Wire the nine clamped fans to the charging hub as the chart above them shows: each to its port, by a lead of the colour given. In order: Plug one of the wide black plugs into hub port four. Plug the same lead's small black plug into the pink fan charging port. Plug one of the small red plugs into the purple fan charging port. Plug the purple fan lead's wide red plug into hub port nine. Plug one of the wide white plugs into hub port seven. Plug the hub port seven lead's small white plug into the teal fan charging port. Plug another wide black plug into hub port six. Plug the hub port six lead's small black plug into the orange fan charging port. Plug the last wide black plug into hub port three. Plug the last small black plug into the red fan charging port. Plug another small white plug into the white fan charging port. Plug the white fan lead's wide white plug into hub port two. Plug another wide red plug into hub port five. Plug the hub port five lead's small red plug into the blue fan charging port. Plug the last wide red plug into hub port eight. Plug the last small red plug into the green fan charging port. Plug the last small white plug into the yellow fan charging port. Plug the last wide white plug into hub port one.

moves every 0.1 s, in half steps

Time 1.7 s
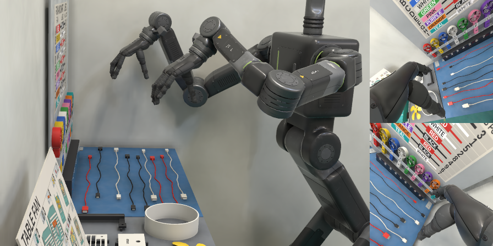C513 R453569731500600500405500468096t515488623i521606624m504606625r487607622l472604602e513584759 L495569632500600500595500532096t515512623i521394624m504394625r487393622l472396602e562552581

R502498500 L502498500
B501503500
B502512500
B504524500
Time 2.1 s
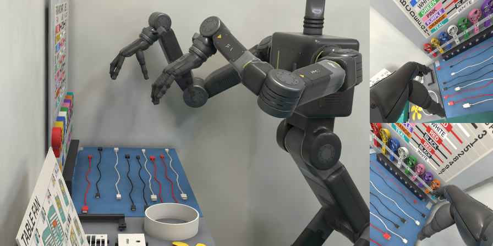C513 R453569729500600499405500469096t515488623i521606624m504606625r487607622l472604602e513584757 L495568630500600499595500532096t515512623i521394624m504394625r487393622l472396602e562552579

B506536500
B508546500
B510554500
B511560500
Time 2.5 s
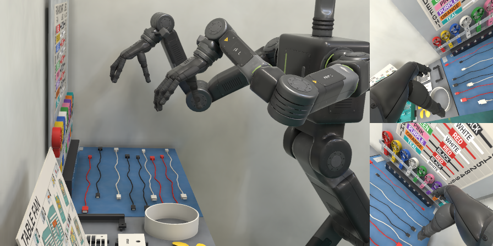C513 R456569707500600500405500468096t515488623i521606624m504606625r487607622l472604602e516584738 L499569608500600500595500532096t515512623i521394624m504394625r487393622l472396602e565552560

R502498502 B511562500
B511563500
B511562501
B510557501
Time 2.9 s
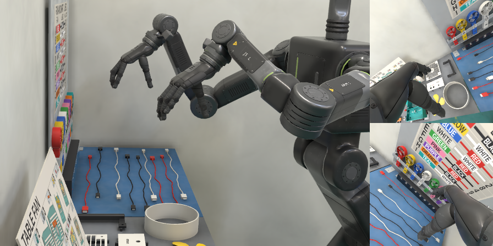C513 R459569684500600500405500468096t515488623i521606624m504606625r487607622l472604602e520584712 L502569585500600500595500532096t515512623i521394624m504394625r487393622l472396602e568552534

B509551500
B508542500
B506532500
B504521500
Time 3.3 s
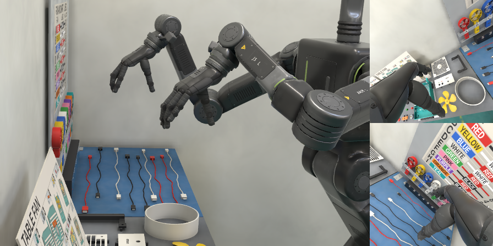C513 R462568663500600500405500468096t515488623i521606624m504606625r487607622l472604602e522585693 L505569564500600501595500532096t515512623i521394624m504394625r487393622l472396602e571551515

hold
L502496508
hold
hold
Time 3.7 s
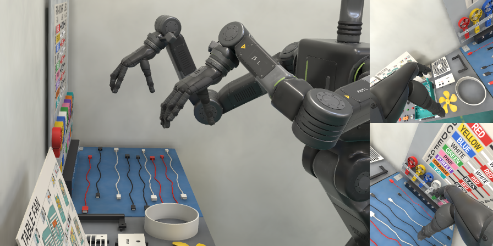C513 R462569664500600500405500468096t515488623i521606624m504606625r487607622l472604602e523585691 L505568565500600500595500532096t515512623i521394624m504394625r487393622l472396602e571551513

hold
hold
hold
hold
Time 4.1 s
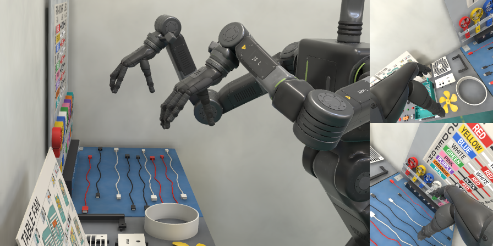C513 R462569663500600500405500468096t515488623i521606624m504606625r487607622l472604602e522584691 L505569564500600500595500532096t515512623i521394624m504394625r487393622l472396602e572552513

hold
hold
L502504500498502500500
L500518498492508502500e500516504
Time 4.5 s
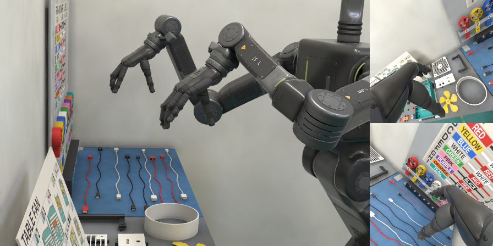C513 R462569663500600500405500468096t515488623i521606624m504606625r487607622l472604602e522584691 L505569564500600499595500531096t515512623i521394624m504394625r487393622l472396602e572552513

L500538496482514501500e502536506
L500558496472522503500e503558512
L502572498464530502500e509572514
L506584500458536504500e517584517
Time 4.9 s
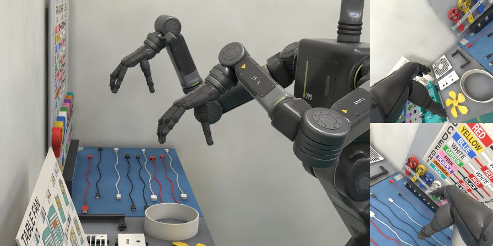C513 R462569663500600500405500468096t515488623i521606624m504606625r487607622l472604602e523584691 L504581563497598480599506515096t515512623i521394624m504394625r487393622l472396602e572561515

L514588503452540504500e523592521
L522588505450542504500e531598525
L528580509448540504500e539600530
L532568509448536504500e545592532
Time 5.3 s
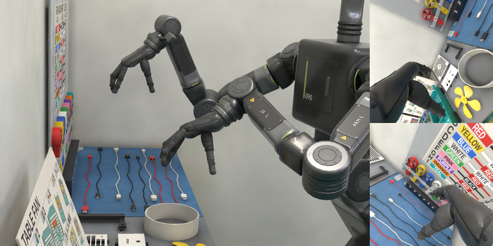C513 R462569663500600500405500468096t515488623i521606624m504606625r487607622l472604602e522585691 L507596563487588454599508489096t515512623i521394624m504394625r487393622l472396602e578580519

L536556512450534502500e547584532
L538542510456528502500e547572528
L534530510464522502500e543558524
L528518507472516501500e535544520
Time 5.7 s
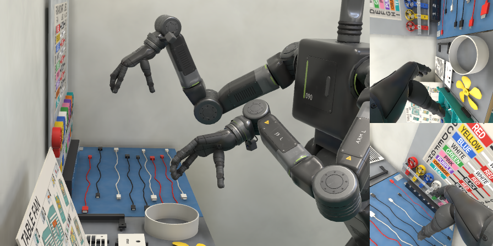C513 R462569663500600500405500468096t515488623i521606624m504606625r487607622l472604602e522584691 L514605564474569432594502466096t515512623i521394624m504394625r487393622l472396602e587594525

L520512505482510501500e523528515
L512504501490504500500e512514507
hold
hold
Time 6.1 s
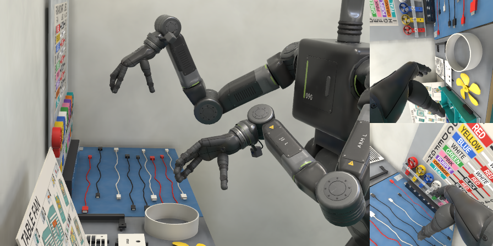C513 R462569663500600500405500468096t515488623i521606624m504606625r487607622l472604602e522584691 L515606564472564429593500463096t515512623i521394624m504394625r487393622l472396602e590598527

hold
L502498500
hold
hold
L504496498
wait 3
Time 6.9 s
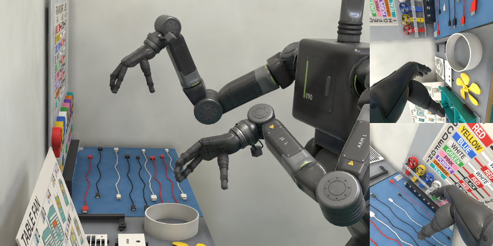C513 R462569663500600500405500468096t515488623i521606624m504606625r487607622l472604602e522584691 L516605564472564429593500463096t515512623i521394624m504394625r487393622l472396602e590598527

hold
Li499500500m500508500r500502501
Li497500500m500530494r500525500l501510505
Li495500500m501552474r501555484l504540505
Li495500500m502550454r502558458l507562483
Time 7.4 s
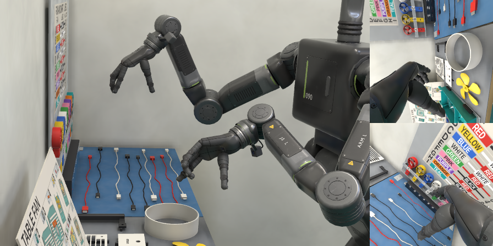C513 R462569663500600500405500468096t515488623i521606624m504606625r487607622l472604602e522584691 L516605564472564429593500463080t515512623i517395624m505440608r488438613l475425609e590598527

Lm502528458r502536447l506550456
Lm501509477l503522457
Lm500501492l500501478
Lm500500498r500499497l500500494
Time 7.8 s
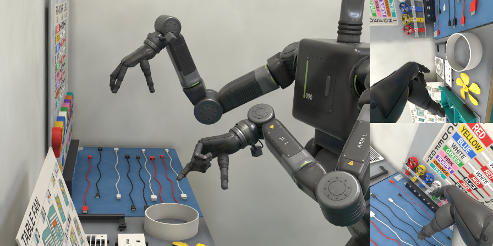C513 R462569663500600500405500468096t515488623i521606624m504606625r487607622l472604602e522584691 L516605564472564429593500463072t515512623i515395624m506456574r490460567l478462563e590598527

Lr500500499l501500498
Ll501500498
Rm500498500 Ll501500498
Ri498500500m500481499r500489501l500498501 Ll500500498
Ri496500500m500456485r500458494l502476507
Ri495500500m502446462r502437467l506446496
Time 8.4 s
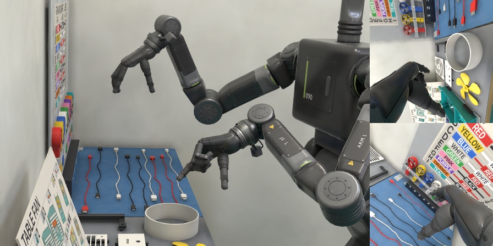C513 R462569663500600500405500468091t515488623i519605624m504582622r487588622l472597606e522584691 L516605564472564429593500463072t515512623i515395624m506456574r490460566l479462560e590598527

Rm502461457r503451448l507440468 Ll500499499
Ri498500500m502484470r502479458l505463455
Rl501490466
Rm500499494
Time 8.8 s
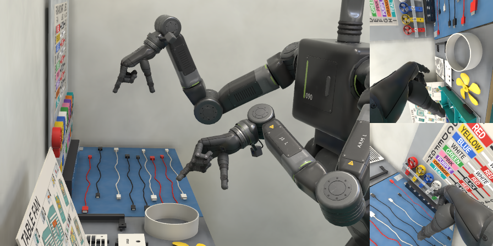C513 R462569663500600500405500468072t515488623i515605624m506544579r490540571l479538566e522584691 L516605564472564429593500463072t515512623i515395624m506456574r490460566l478461559e590598527

Rm500500496r500500498l500502495
Rm500500497r500500498l500501497
R504504498502498502500t500504501i500497501r500501496l501500498 Lt500496501i500509502
R512522493510488510500t500509502i500491502e517518527 Lt500491502i500515502
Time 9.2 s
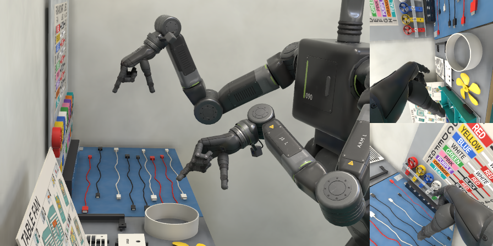C513 R462569663500600500405500468071t515489623i515605624m506544574r490540568l478539560e523585691 L516605564472564429593500463070t515511623i515397624m506456574r490460566l478461559e590598527

R523540487519478517500t500511501i500489501e532530548 Lt500489501i500516497
R527550485523474521500t500512500i500488499 Lt500488500i500511492
R527550485523472521500t500510495i500489492 Lt500490495i501510484
R527552485523472521500t500510490i500488485 Lt500490490i501510486
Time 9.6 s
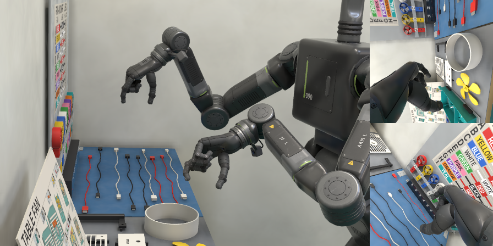C513 R466578661486598513412494453047t515504624i515588623m506544574r490540566l479539560e530591699 L516605564472564429593500463044t515496624i515417616m506456574r490460566l478461559e590598527

R527552485523472521500t501511483i501489484 Lt500488483i501510491
R527552485521472521500t501510486i501490490 Lt500490486i501510497
R527552485521474519500t500511492i501490497 L502498500t501489492i501505500
R527554485523474521500t500511498i500495500 Lt501490497i500505500
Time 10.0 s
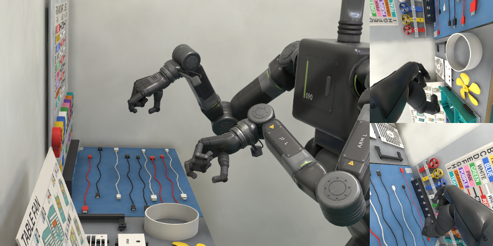C513 R470588659469592523423491436025t516518607i517573608m506544574r490540566l479539560e539598706 L516605564472564429593500463024t516482607i517430607m506456574r490460566l478461559e590598527

R527554485523474521500t500505499i500495500 Lt501496499i501504500
R527554487523472521500i500496500 Lt500499500i500503500
R525552487521472521500
R525554487523472521500t500501500i500498500 Lt500497500
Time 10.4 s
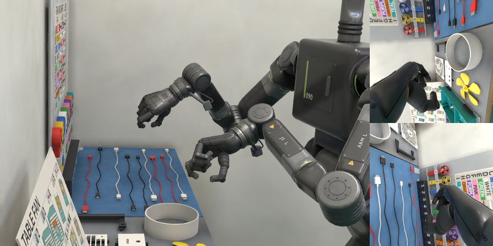C513 R474599657452583530438492422017t516523606i517568608m506544574r490540566l479539560e549602713 L516605564472564429593500463018t517477606i517433608m506456574r490460566l478461559e590598527

R527556487523472521500t501503500
R527554487523474521500t501500500 Lt501497499i501505499m500500499r500500499
R525552489521474519500t501503499i501495498m500500499r500500499l500501499 Lt501498500i500501500m500501500
R521542489517478517500t500502500i500499500m501500500r500499500 Lt500497500i500503499m500500499
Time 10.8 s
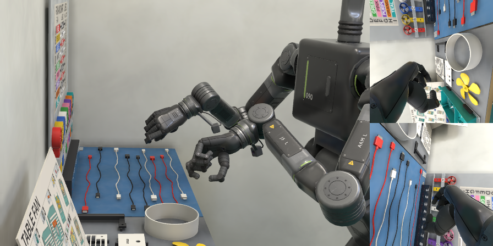C513 R478609654436570531453497412015t517525606i517566607m506544574r490540566l479539560e558603721 L516605565472564429593500463013t517474606i518435607m506457574r490460566l478461559e590598527

R516532493513484513500t500503500i501498499m500500499r500500499 Lt500499500i500498500m500500501
Rt500501501i500502501m500500501r500500501l500500501
R502506498502496502500
R500500498
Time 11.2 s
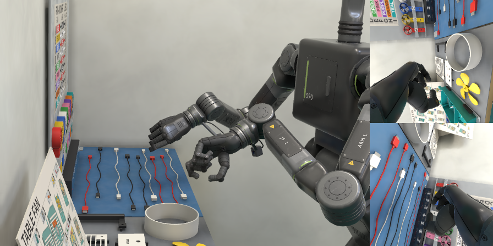C513 R480613653430564530460500408012t517528607i518566608m506544574r490540566l479539560e562603723 L516605565472564429593500463012t517472606i518434607m506457575r490460566l478461559e590598527

hold
Rr500500499
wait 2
R500496498 L500500498
hold
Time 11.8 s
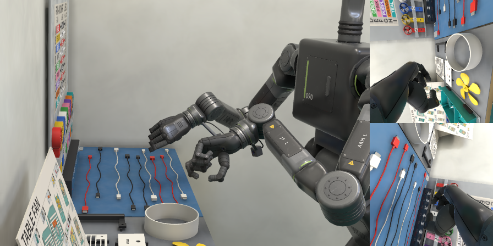C513 R480613653430565530460500408012t517528607i518566608m506544575r490540566l478539560e562603723 L516605564472564429593500463012t517473606i518434607m506457575r490460566l478461559e590598527

R500496498
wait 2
R502498500
B502499495
B506497484
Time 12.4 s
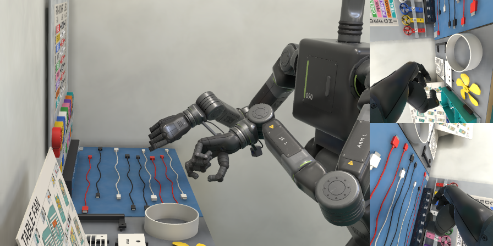C513 R480612655430564531459499409012t517528607i518566608m506544575r490540566l478539560e562603724 L515605565471564429593500463012t517473606i518434607m506457575r490460566l478461559e589598527

B511494469
B515491456
L496500500500500500500 B520488444
B523486434
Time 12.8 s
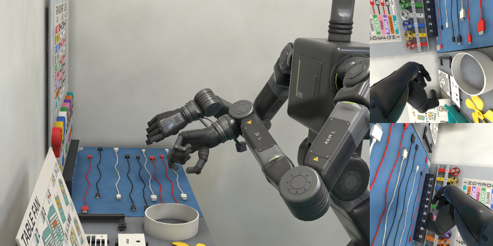C513 R477613674435564540447500415012t517528607i518566608m506544575r490540566l478539560e567603731 L499605581462564434587500450012t517473606i518434607m506457575r490460566l478461559e571598532

B525485428
B526484424
B526484424
B525485428
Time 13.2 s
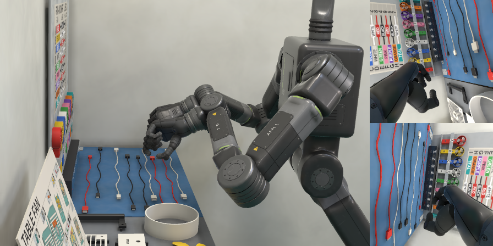C513 R478613706445565553430500429012t517528607i518566608m506544575r490540566l478539560e578603741 L479606610448564444574500432012t517473606i518434607m506457575r490460566l478461559e539598546

B523486435
L502498499 B519488444
B515491456
B510494470
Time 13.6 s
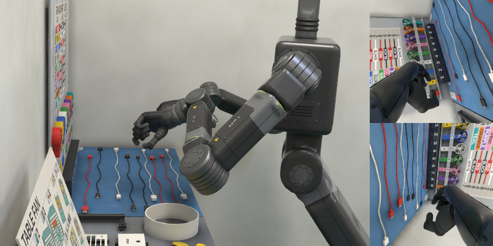C513 R482613727453565560421500439012t517528607i518566608m506544575r490540566l478539560e588603748 L470606632441564451563500423013t517473606i518433607m506457575r490460566l478461559e517598562

B505497485
hold
hold
hold
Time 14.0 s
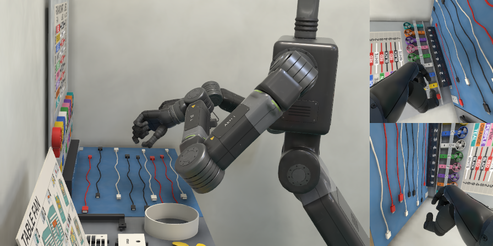C513 R484613730455564562419500441012t517528607i518566608m506544575r490540566l478539560e590603748 L469605635439564453561500421013t517473606i518433607m506457575r490460566l478461559e514598565

hold
hold
R463504511500504500500t500499500i500501500 L483508498500484500500
R427508521502510499500 L465516494500468500500t500497499i500503499m500500499
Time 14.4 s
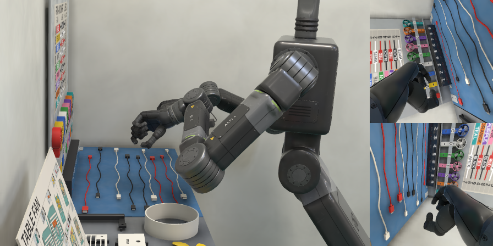C513 R480613731456564563418500443013t517527607i518567608m506544575r490540566l478539560e589603748 L468606635442564449566500425012t517472606i518434607m506457575r490460566l478461559e514598566

R401512528502514499500 L453522493500458500500t500499500i500501500
R400512529500514500500 L449522493500458500500t500498500i500502500
R401510528500512500500 L452522494500458500500t500501501i500499501m500500501
R403508527500512500500 L455522492500460500500
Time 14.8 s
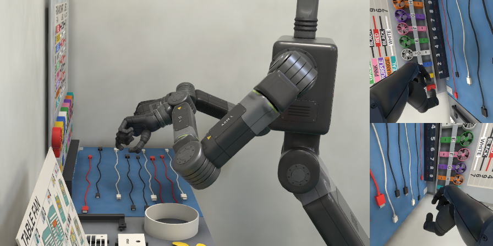C513 R463616737462565566414501450014t517527607i518567608m506544575r490540566l478539560e572605742 L459611633457564437583499444010t517471606i518435607m506457574r490460566l478461559e513600576

R403508527500514500500 L455520492501460502500
R403510527501514502500 L455520492501458502500
R403510527501512502500 L455520492500458500500
R406510528501512502500 L455522492500458500500
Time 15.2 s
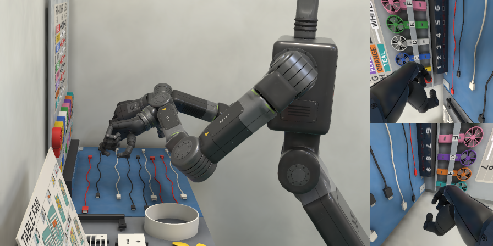C513 R442618743469565570409501459014t517527607i518567608m506544575r490540566l478539560e555602735 L450616632479564426596499472011t517472606i518434608m506457575r490460566l478461559e511599587

R406510528501514502500 L455520492498460501500
R409514526501514502500 L458522493499460503500
R425526524501516502500 L462532493501462502500
R445542520499518503500 L472546490501464502500
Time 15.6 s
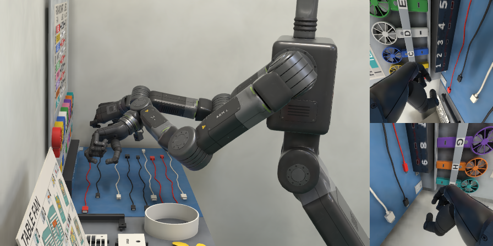C513 R427622748475564573406501467014t517527607i518567608m506544575r490540566l478539560e539594727 L443620631497564423600500496011t517472606i518434608m506457575r490460566l478461559e509595599

R471560518499520503500 L485564490500468500500
R489570513500520500500 L496574488500472500500e499486541
R500560509500516500500 L502566490501480502500e495484528
R502542504501510502500 L501546493501486502500e492482518
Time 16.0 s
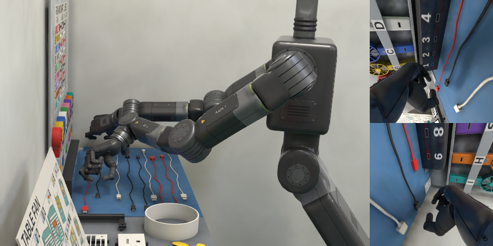C513 R423635752486565575402501481014t517527607i518567608m506544575r490540566l478539560e531590719 L442635629513564424599500517011t517472606i518434608m506457575r490460566l478461559e509592607

R501518502501506502500 L503522496e494488510
hold
R502498499 L502498499
hold
hold
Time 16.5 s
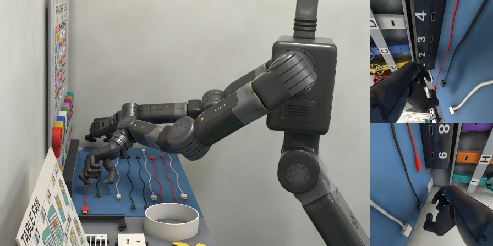C513 R423637752487564575402501482014t517527607i518567608m506544575r490540566l478539560e530589717 L442637629514564425598500518011t517472606i518434608m506457575r490460566l478461559e508591608

hold
hold
R504496498
hold
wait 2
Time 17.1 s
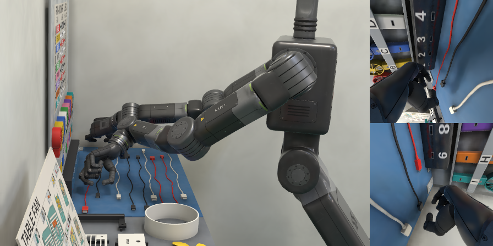C513 R424637752487564575402501482014t517527607i518567608m506544575r490540566l478539560e530589717 L442637629514564425598500518011t517472606i518434608m506457575r490460566l478461559e508591608

R505516497 L503516496500506500500
R505532497500498500500 L503534496501510502500e501506488
R505538497 L504540495500510500500e500504487
R503526496 L503528496501506502500e496498493
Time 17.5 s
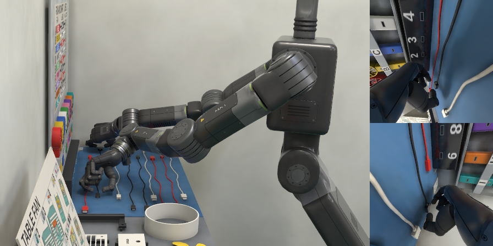C513 R424643752486564575402501481014t517527607i518567608m506544575r490540566l478539560e530589716 L442643628510564424599500513011t517472606i518434608m506457575r490460566l478461559e508592607

R503520496 L504520498502504499500e500498500
R504514498 L502516499e500496504
R504510498 L502512499e497494506
R504510498i499500500 L502510499e496494505
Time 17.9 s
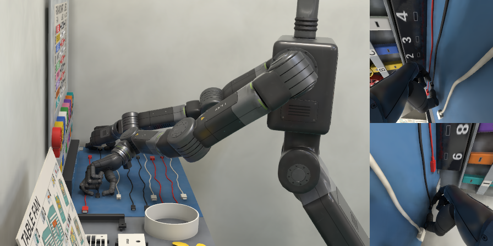C513 R424645752486564575402500481014t517527606i517567608m506544575r490540566l478539560e528587715 L442645628509564424599500512011t517472606i517434608m506457575r490460566l478461559e508591607

R504510498500500500500 Le497498504
Rt501499500 Li500501500
Lt501500501
hold
R504510498i500501501 Lt502500501
Rt502499501 Li500500501
hold
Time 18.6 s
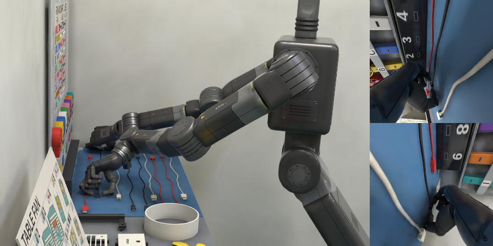C513 R424645752485564575402499481014t516526606i517567607m506544575r490540566l478539560e527587714 L442645628509565424599501512011t516472606i517434607m506457575r490460566l478461559e507591607

hold
Rt501504501i500496501 Lt501495500i500505500
hold
R504510500i500495500 Li501505500
Rt501503500i501494500 Li501505500
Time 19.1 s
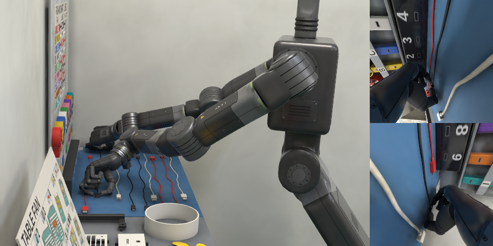C513 R423645752485564575402499481010t516529607i517565608m506544575r490540566l478539560e527587714 L441645628508565424599501512006t517468606i518436608m506457575r490460566l478461559e507591607

Li501505500
Rt501503500i501494500 Lt501498500
Ri501494499 Lt501498500i501505500
Rt501503500i501493499 Lt501497500i501505500
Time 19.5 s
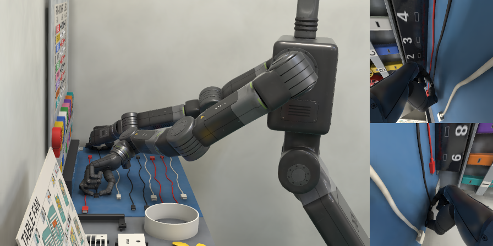C513 R423645751485564575402499481006t517532607i518563609m506544574r490540566l478539560e527586714 L441645628508565424599501512004t517466606i518438608m506457575r490460566l478461559e507591607

Li501506500
Rt501502498i501494497m500500499l500500499
Rt502511493i503486492m500500497r500500498l500500498 Lt500502500
Rt503519488i505480486r500500497l501500497 Lt501498498i501506497m500500499
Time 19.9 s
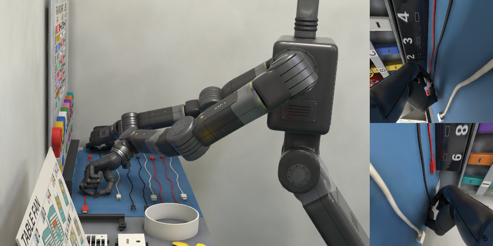C513 R423645752485564575402499481004t517533606i518561608m506544572r490540565l478539558e527586714 L441645628508565424599501512003t517465606i518438609m506457575r490460566l478461559e507591607

Rt503521487i505479486m500500497r500500497 Lt502489493i503514492m500500497r500499498l501500498
Rt503522487i505478486m500500497r500500497l501501497 Lt503480488i505521486r500500497
Rm500500497r500500497 Lt503480487i505522486m500500497r500500497l501500497
Rm500500497r500500497l500500498 L507510501m500500497r500500497
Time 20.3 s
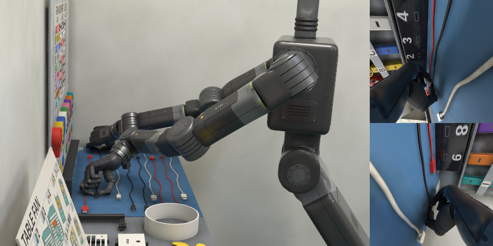C513 R423645751485564575402499481004t517534606i518561608m506544569r490540561l479540555e527587714 L441645628508565424599501512001t518464605i518439607m506457571r490460563l479461557e507591607

Ri505477485m500500497r500500497l500500498 Lm500500497r500500497l501500498
Lt503480487m500500497r500500497l500500498
Rm500500497r500501498l500501498 Lm500500497l500500498
Lt503480487m500500497r500499497l500500498
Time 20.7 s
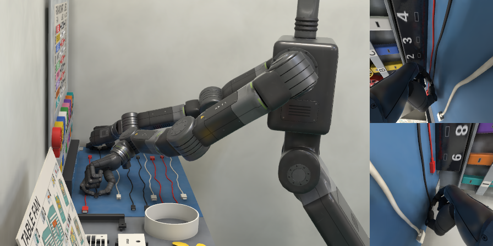C513 R423645751485564575402499481004t517534606i518561608m506544565r490540558l478541553e527586714 L441645628508565424599501512000t518463605i518439608m506457567r490460560l479460554e507591607

hold
Rm500501498r500501499l500501498 Lm500500497r500499498l500499498
hold
R508510502 L506508499
R508500502r499501499 L506498499m500499499r500499499l500499499
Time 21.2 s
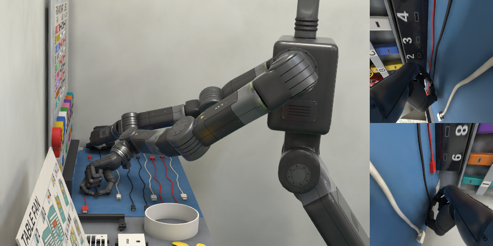C513 R423645751485564575402499481004t517534606i518561608m506545563r490541557l478542551e527586714 L441645628508565424599501512000t518463605i518439608m506457564r490459557l478459552e507591607

R507486501 L507484501
R508466498 L505466502
R505444493500498500500t503520487i504479486r500501499 L504444503500502500500t503481487i505521486m500499499r499499499
R506424486500492500500t502516490i503483489m500501499 L501426506500508500500t502485490i504517489l500499499
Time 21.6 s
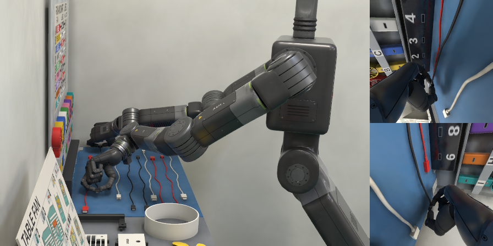C513 R424642751486564575402500481004t517533607i518561608m506545563r490542556l478542551e531590717 L442641629509565424599500511001t518464606i518440608m506456563r490458556l478459551e506590604

R508414477500486500500t502512493i502487492m500501498r500501498l500501499 L500414513500514500500t501489494i503513493m500499498r500499498
R511412474500480500500t501510495i501489494m500501499r500501499 L499414519498522501500m500500499r500499499
R514422475500478500500t502512493i502487492 L497422529498530501500
R521444484500482500500t502515491i503485491m500500501l501499501 L496442539500536500500i500513492m500500501
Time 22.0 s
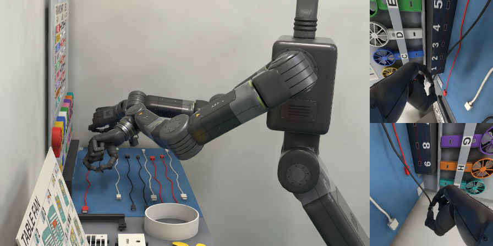C513 R425626747478564573404500471005t518533607i518561608m506546561r490543555l478543550e537594723 L441626632500565424600500500001t518464606i521441608m506455561r490457555l478458550e502587599

R528466494500488500500t502517490i503483490r500500501 L493466547500538500500t501491495i499510494e486484491
R532484501500492500500t502519489i502481488m500499501 L492482552500538500500
R533488503500494500500t502518489 L491488555500540500500
R534492504500494500500t502514492i501485491m500500499r500501499l500500499 L492492557500540500500r500500501
